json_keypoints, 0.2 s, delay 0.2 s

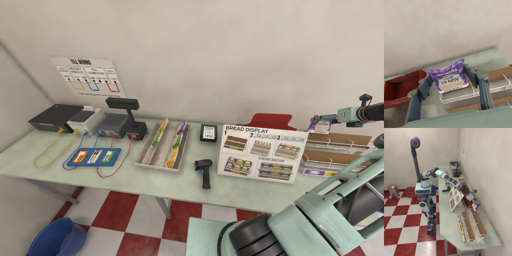R 622 -521 258, 65 -1 -76, -2 -100 -1, 89. Base. Camera 1 144 726, 71 8 -70, 12 -99 0
{"arm": {"points": [543.4, -519.3, 348.9, 622.9, -466.1, 258.2, 620.2, -575.4, 257.6]}, "base": [0.0, 0.0, 0.000]}

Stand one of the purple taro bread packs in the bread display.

{"arm": {"points": [535.0, -522.1, 319.5, 614.8, -468.4, 229.5, 613.1, -577.0, 228.7]}, "base": [0.0, 0.1, 0.000]}
